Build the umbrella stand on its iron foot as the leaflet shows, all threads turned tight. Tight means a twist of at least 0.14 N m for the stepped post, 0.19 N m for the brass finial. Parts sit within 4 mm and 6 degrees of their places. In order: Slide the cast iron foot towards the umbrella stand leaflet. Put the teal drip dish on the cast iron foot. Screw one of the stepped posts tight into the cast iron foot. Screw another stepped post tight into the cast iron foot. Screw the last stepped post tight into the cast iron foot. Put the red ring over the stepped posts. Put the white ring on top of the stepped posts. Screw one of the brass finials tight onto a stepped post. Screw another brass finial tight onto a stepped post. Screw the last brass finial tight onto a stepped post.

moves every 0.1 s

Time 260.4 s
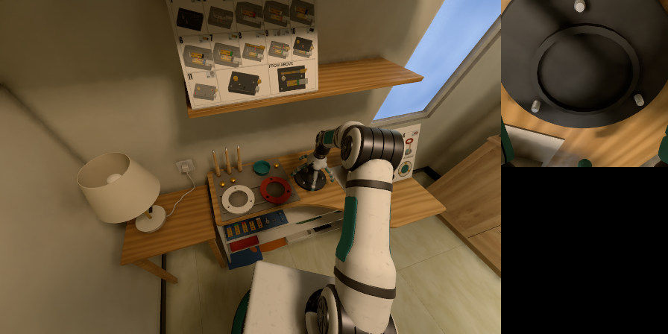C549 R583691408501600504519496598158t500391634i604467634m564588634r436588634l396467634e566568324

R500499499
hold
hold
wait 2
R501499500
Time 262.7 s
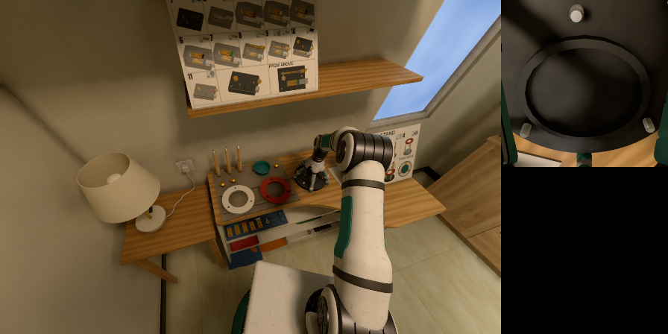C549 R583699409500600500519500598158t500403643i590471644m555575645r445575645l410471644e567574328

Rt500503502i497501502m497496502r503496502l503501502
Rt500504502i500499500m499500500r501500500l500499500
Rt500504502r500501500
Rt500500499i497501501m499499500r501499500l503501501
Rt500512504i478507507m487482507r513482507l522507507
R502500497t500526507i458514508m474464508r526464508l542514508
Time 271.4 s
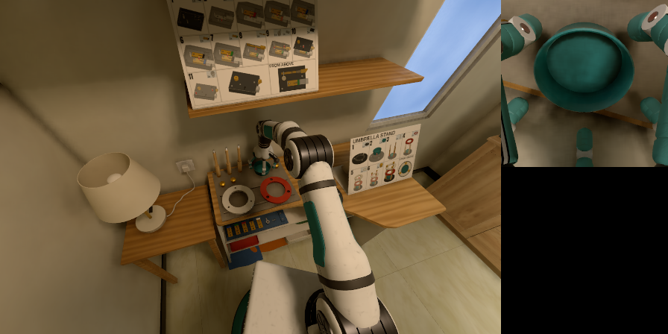C549 R517687422500600503404499527112t500437647i561480646m538552647r462552647l439480646e536578330

R501515500498500500500i495502500m497496500r503496500l505502500
R501513500i495502500m497496500r503496500l505502500
R500507499499500500500i495502500m497496500r503496500l505501500
R500502499t500503500i495502500m497496500r503496500l505501500
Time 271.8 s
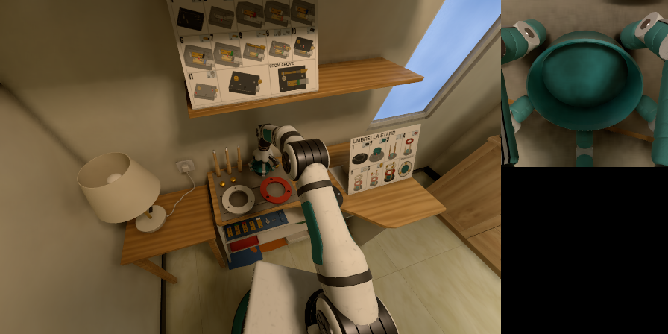C549 R517693422500600500404500527102t500440647i554483646m534547647r466547647l445482646e535584332

Rt500504500i495501500m497496500r503496500l505501500
R501500499500501500500t500505500i495501500m497496500r503496500l505502500
Rt500505500i495501500m497496500r503496500l505502500
Rt500505500i500500501m497496500r500499500l499500500
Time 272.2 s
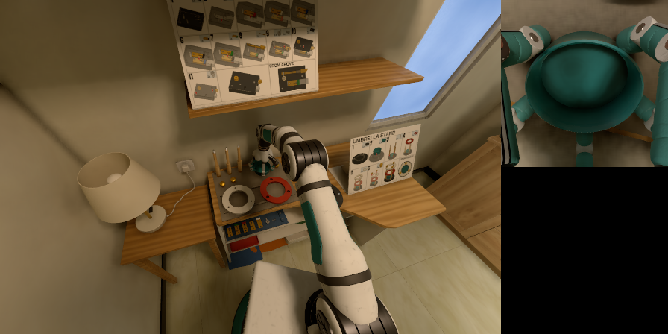C549 R517693422500600500404500528092t500445647i551483646m531543647r469543647l449483646e535584333

Rt500505500i501500500m500501500l499500500
Rt500504499i493503499m496494499r504494499l507502499
R501498499t500509498i485505497m491488497r510487497l515505498
R501495499t500514497i480506496m487481495r514482495l521507496
R502491498501500500500l519507496
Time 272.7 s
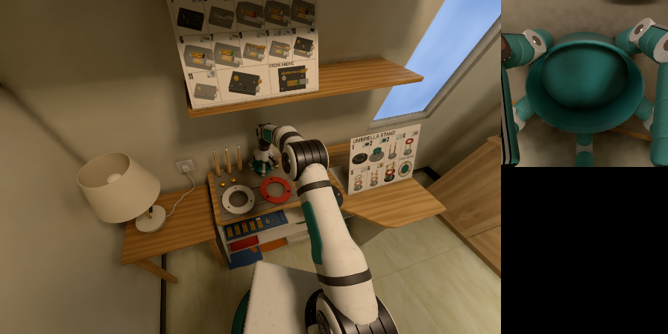C549 R517693422500600500404500528088t500447646i549484646m531542646r470542646l450484646e535584332

R507485493504501500500i481507496m488483496
R515480487507503500500r512484496
R524479481510505501500
R530481476513506502500
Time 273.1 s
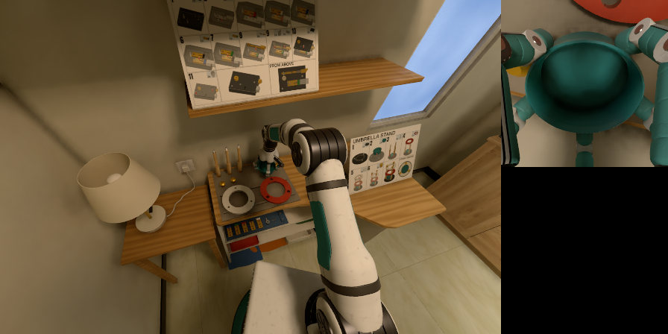C549 R524685416499599512406495533088t500447646i549484646m531542646r470542646l451484646e539570326

R534482473515507502500
R538481470516508502500
R542481467516509502500
R547483466514510502500
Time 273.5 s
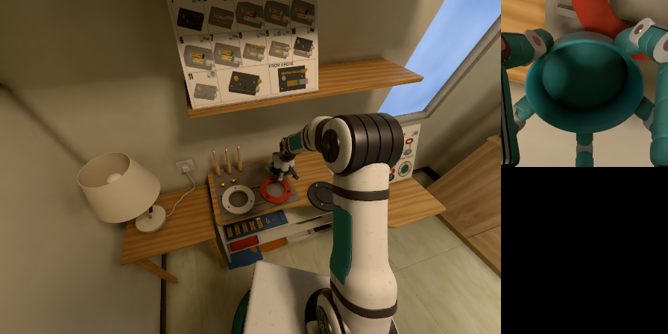C549 R541677404499593536411483542088t500447646i549484646m531542646r470542646l451484646e547550310

R552487467511510502500
R556492471506510501500
R557496474501510500500
R556499476496510500500
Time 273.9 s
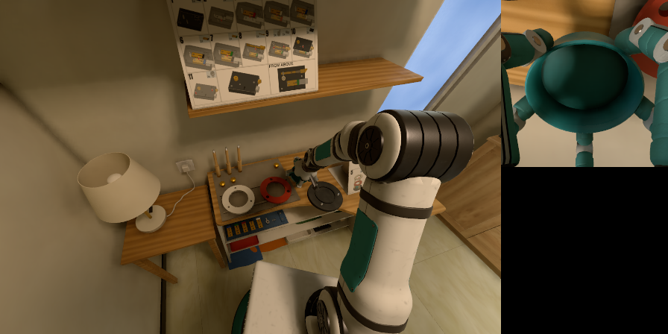C549 R565674393504590543418478553088t500447646i549484646m531542646r470542646l451484646e555542299

R554502476492510501500
R549503478486509503500
R545505481481508504500
R541506483479508504500
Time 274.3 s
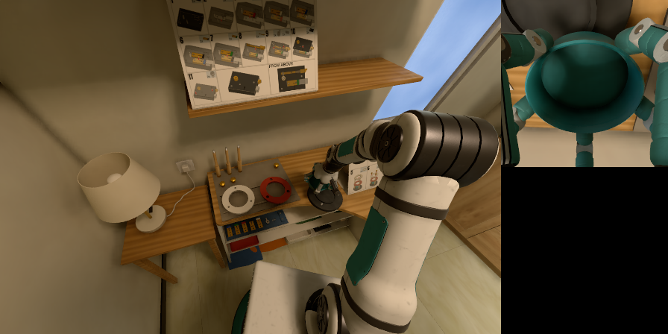C549 R586677383503598521427488567088t500447646i549484646m531542646r470542646l451484646e564543299

R537506484480507504500i482508496m487484496l518508496
R528504487484505503500
R518503492489503502500
R508501496494502500500
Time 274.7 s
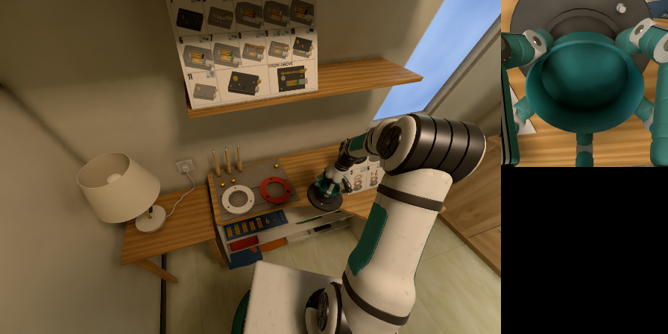C549 R596679378500600501432499573088t500448646i550484646m530542646r470542646l450484646e570548305

R502500498
hold
hold
hold
hold
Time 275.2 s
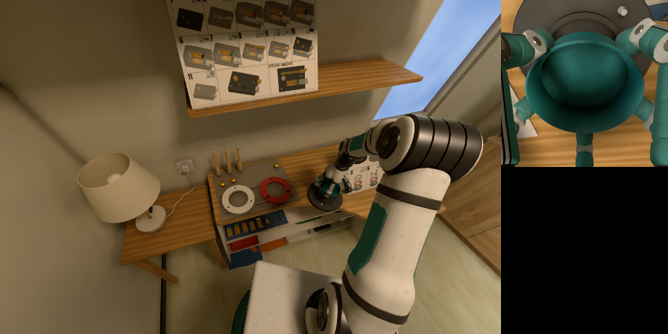C549 R596679378500600500433500574088t500448646i550484646m530542646r470542646l450484646e570549306

R501504499
R501511500i482508496r513484496l517509496
R500517500
R500519500501500500500
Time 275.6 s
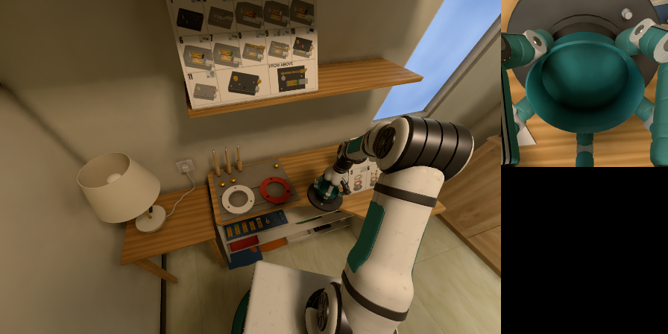C549 R596685378500600500432500574088t500448646i550484646m530542646r470542646l450484646e571551308

R500515500
R500509499
R500503499
hold
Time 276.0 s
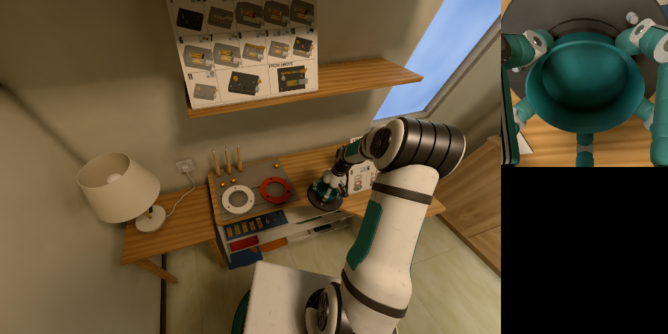C549 R596688379500600500432500574088t500448646i550484646m531542646r470542646l450484646e572553310

hold
R501499499
R501499498
R501499498
R501499498
hold
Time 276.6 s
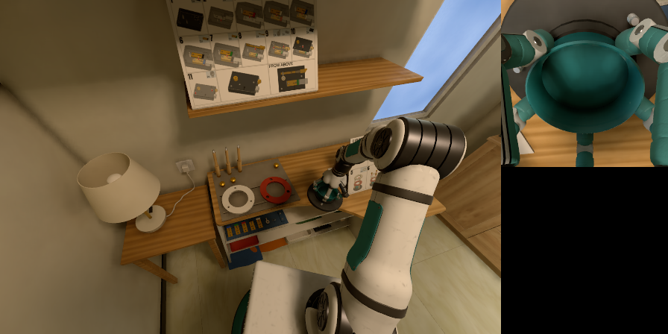C549 R596688378500600500432500574088t500448646i550484646m531542646r470542646l450484646e572553310

hold
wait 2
R500500499
R500501499
R500503499
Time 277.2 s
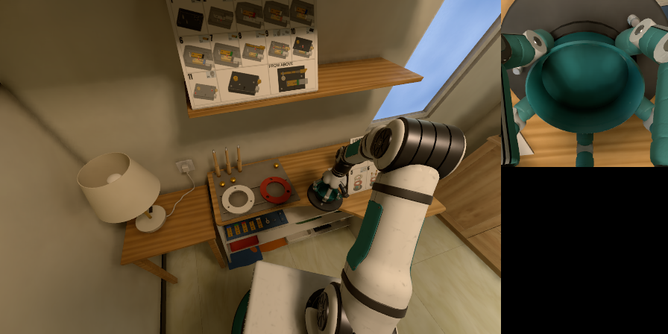C549 R596689378500600500432500574088t500448646i550484646m531542646r470542646l450484646e572553310

R500504499
R500505499
R500504499
R500503499t500512498i482509496r514484496
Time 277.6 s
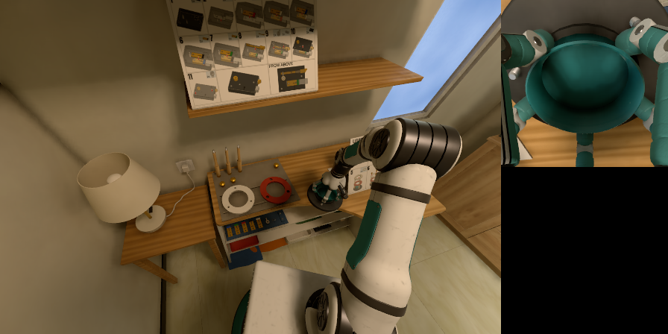C549 R596691378500600500432500574088t500448646i550484646m531542646r470542646l450484646e573554311

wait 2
Rt500506499i491505498m493491498r507492498l509504498
Rt500499500i499500500m500499500r500499500l500500501
Ri501500500m500501500r499500500l499500500
Rt500499500r500501500
Ri501500500m500501500l499500500
R500500499500500501500t500499500r500501500l499500500
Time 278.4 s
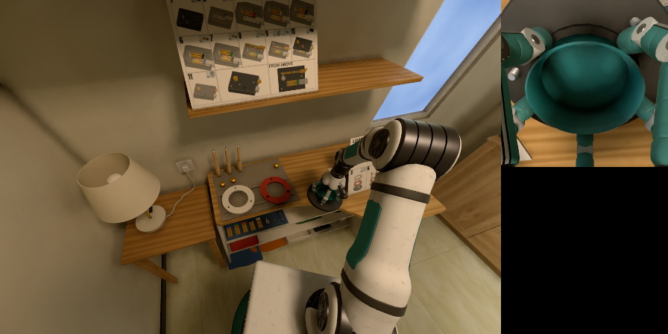C549 R596691378500600500432500574092t500446646i551484646m532544646r469544646l448484646e573555312

Rt500495500i505498500m503504500r497504500l496499500
Rt500491500i508497500m505506500r494507500l493497500
Rt500491500i508497500m506507500r494507500l492497500
R501497499i506498500
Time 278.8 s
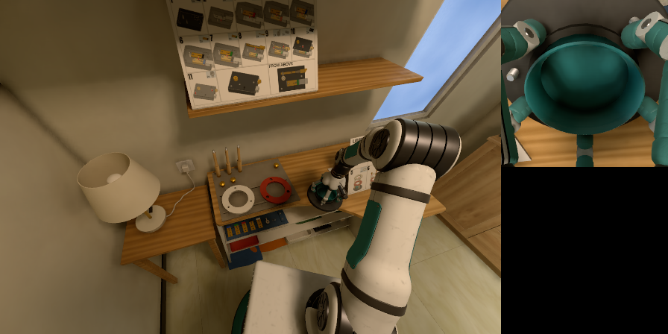C549 R596692378499600500433499574107t500438646i556482646m536549646r464550646l442482647e573555312

R501492499t500498500i506498500
R500484499i506498500
R496474500501499500500i502499500
R490467501503497500500t500503500i497500500m499498500r501498500l502500500
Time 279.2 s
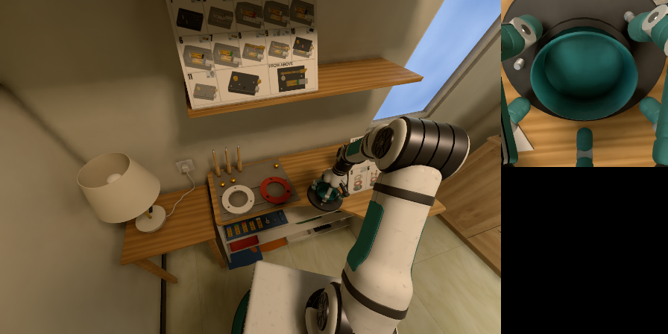C549 R595685378499600501432499573112t500436646i562480646m538552646r463552646l440481646e571551308

R476470505508494499500t500506500i493502500m496495500r503495500l505501500
R461477509513492498500t500509500i490503500m494493500r505493500l509503500
R448484511517489497500t500510500i489504500m494492500r506491500l510503500
R442488513520487497500t500511500i489504500m493491500r507491500l511504500
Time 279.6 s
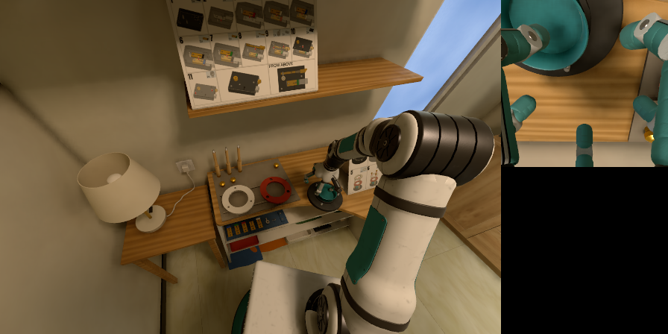C549 R580675383501598519423489563095t500445646i553483646m533545646r467545646l447483646e562542299

R439491513519487497500t500511500i489504500m493491500r507490500l511504500
R439492513516487497500t500511500i489503500m493490500r507490500l511504500
R438494513511487498500t500511500i489503500m493490500r507491500l511503500
R438495513506487499500t500510500i489503500m493490500r507491500l511503500
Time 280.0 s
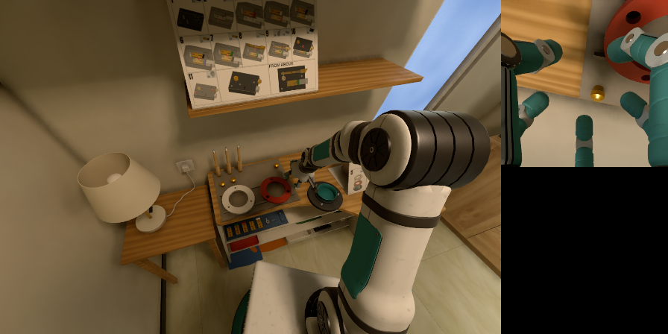C549 R553671390500591541412480544067t500459646i540487646m524534646r475534646l460487647e552539295

R438497512503486500500t500507498i490504497m494491497r506491497l511503497
R437497512502486500500t500501500i500501500m500499500r500499500l501500500
R437497512501486500500t500501501i500500501m500500501r500500501l500500501
R438497512501487500500t500505499i493502498m496494498r504494498l507503498
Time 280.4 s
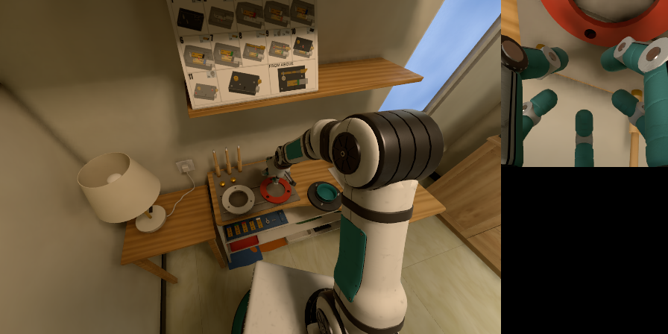C549 R526670395493590543405481524055t500464646i534489646m521528646r479529646l467489646e543541298

R441496512501487499500t500518493i475508489m484479489r516479489l525508489
R444494511500487498500t500500501i500500501m500500501r500500501l499500501
R449492510499489498500t500494503
R455491509498490497500
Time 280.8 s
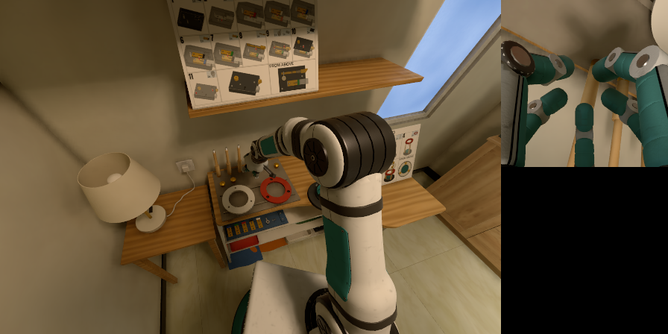C549 R501668401488590541402484506042t500469646i527491645m516522645r483523645l473491645e535545302

R467492506498492497500
R480494504498495498500t500499500
R492496501499498499500
R498497500
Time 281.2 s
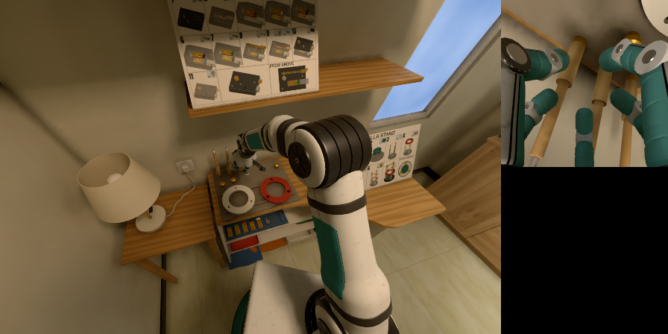C549 R491666403488592537401488499051t500466647i532490647m520527647r480527647l468490647e530548303

hold
R501499499
R501500500
R499500504497500499500
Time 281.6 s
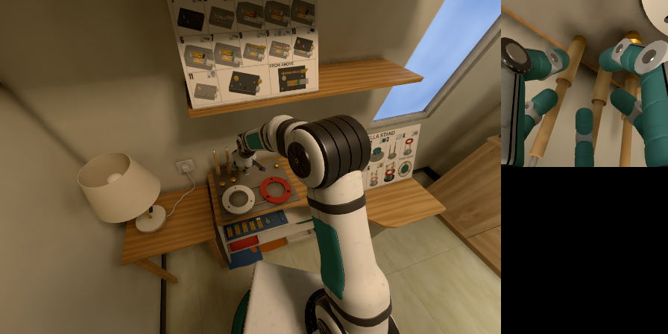C549 R490666403488592537401488499051t500466647i532490647m520527647r480527647l468490647e530548304

R498500509494500498500
R495502517489500497500
R493504524486500496500t500502500i498501500m499498500r502498500l503501500
R492504525485500495500t500506500i495502500m497496500r503496500l506502500
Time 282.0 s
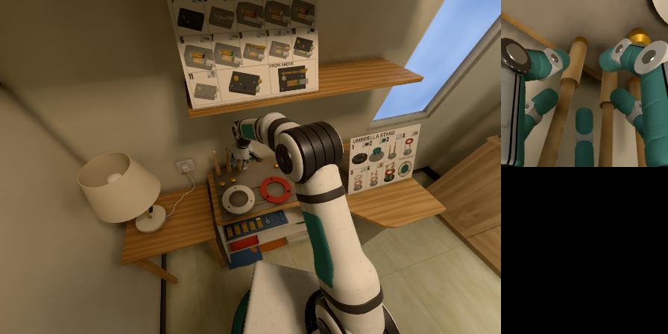C549 R488668411494598520400493500049t500467647i531490647m519526647r481526647l469490647e527557313

R493503523486500496500i495502500m497495500r503495500
R494503519488500497500t500506500i495502500m497496500r503495500l506502500
R496504516490500497500t500506498i492502497m495493497r505493497l508503497
R497504511493500498500t500501500i499500500m499499500r501499500l501500500
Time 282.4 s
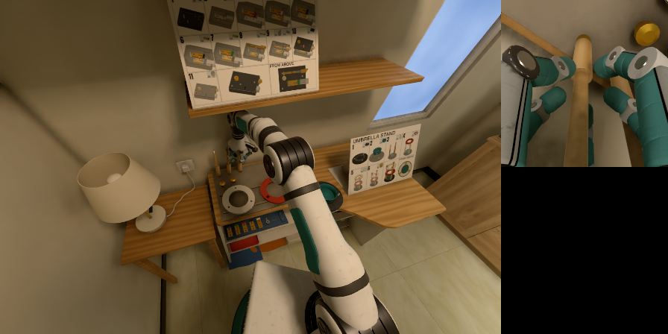C549 R485670419499600502400499501034t500475646i524492646m515520646r485520646l477493646e523577325

R499505505496500499500t500504499i495501498m496496498r504496498l506502498
R500504501t500511495i485505493m491488493r509488493l515505493
R501502500t500501501i500500501m500500501r500500501l500500501
Rt500500502i501500503m500500503r500501503l499500503
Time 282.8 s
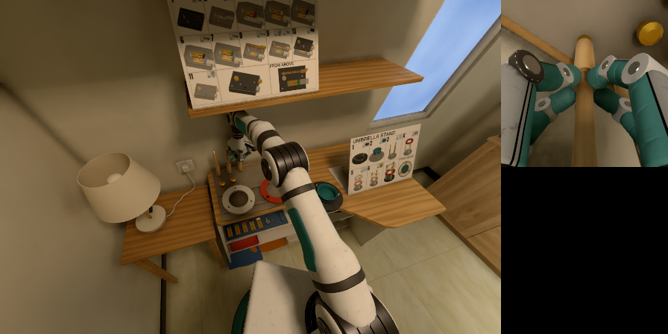C549 R485672420500600500400500501022t500480645i518494644m511515644r489515644l483495644e522583328

Rt500499503i503499504m502502504r498502504l498499504
Rt500504500i498501501m499498501r501498501l503501501
Rt500505500i495501500m497496500r503496500l505502500
Rt500505500i495502500m497496500r503496500l505502500
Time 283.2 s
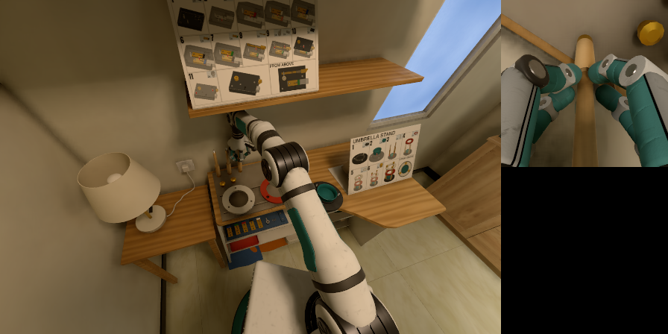C549 R485672420499600500400499501019t500483647i517494647m510514647r489514647l484495647e522583328

Rt500504500i495502500m497496500r503496500l505502500
Rt500505500i495502500m497496500r503496500l506502500
Rt500505500i495502500m497496500r503495500l506502500
Rt500500499i499500499r503495499l502500499
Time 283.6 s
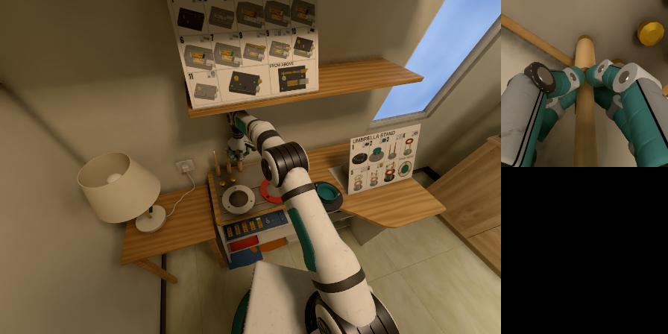C549 R485672420500600500400500501011t500486648i514496648m508511648r492511648l488497648e522583328

R500499499t500502499i496501498m498497498r502497499l505501498
R500496499t500515491i479506486m488483486r512484487l522507485
R501490498t500526483i466511473m480472472r520473473l535511471
R503485498501500500500t500531476i460513462m476467462r523468463l541513460
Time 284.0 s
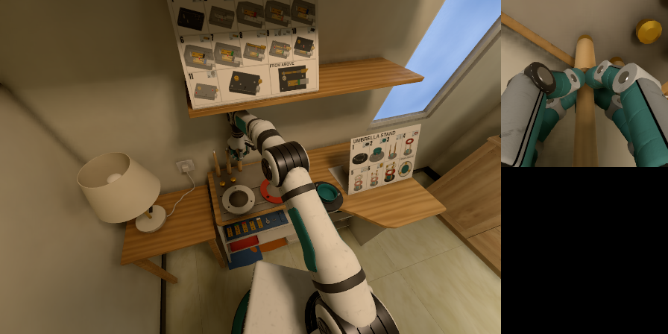C549 R485670420500600500400500501007t500488646i513497647m507510646r494509646l490497647e522582328

R510487496504498501500t500530477i460512463m476467463l540512461
R520493492508496501500
R529496490511495502500i461511464r522469465
R533498488513494502500
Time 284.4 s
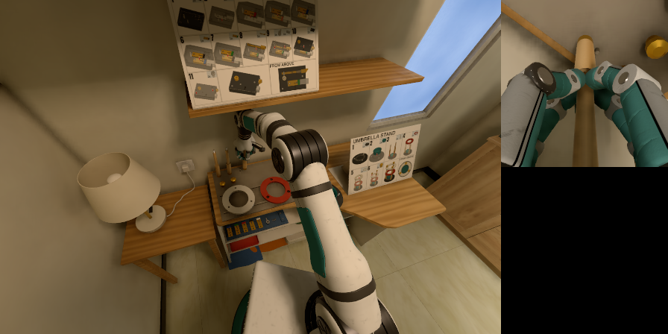C549 R494667418497599513400497495007t500488646i513497646m507510646r494509646l490498647e527568322

R535500487514493501500
R539501485515492501500
R547501483517491501500
R553500480517490499500
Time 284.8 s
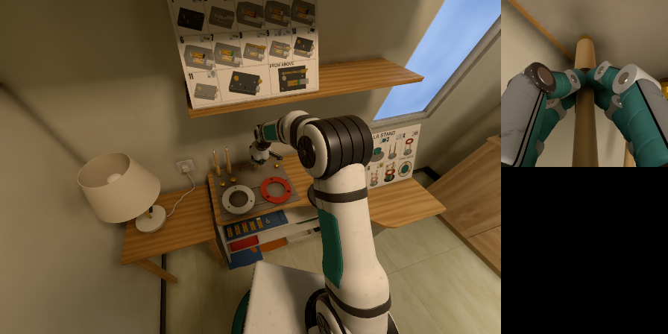C549 R513668412492593535402499482007t500488646i513497646m507510646r494509646l490498647e536552310

R556497477513490496500
R557493476508491494500
R558490475504491492500
R558488474501490490500
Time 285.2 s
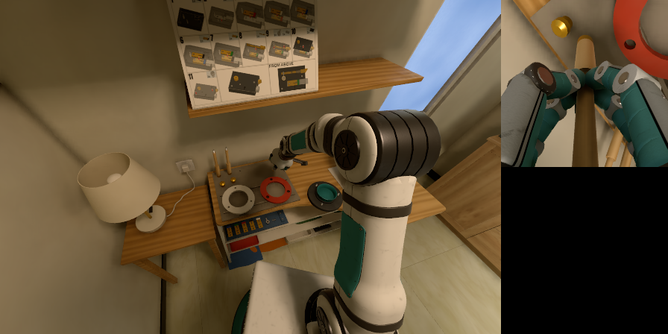C549 R537665402495589545406511468007t500488646i513497646m507510646r494509646l490498647e546542300

R557487474499491489500
R557487473498491489500
R557487473498491489500
R558487474498491489500
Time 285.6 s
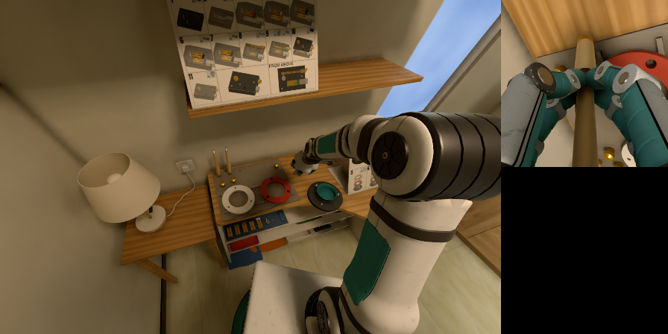C549 R562660391503590543414525455007t500488646i513497646m507510646r494509646l490498647e554536289

R558487474498490489500
R557487475496490490500i461510464m477467464l540510462
R556489478493491492500
R554492483490491495500
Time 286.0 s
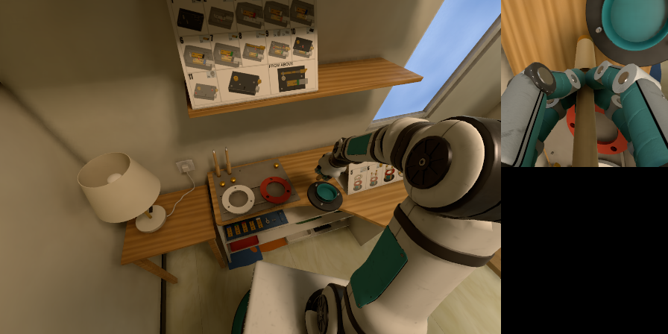C549 R586655381508592537426531441007t500488646i513497646m507509646r494509646l490497647e559533282

R551496490485491498500
R549498496481492501500
R546500499479492503500
R540501499481492504500
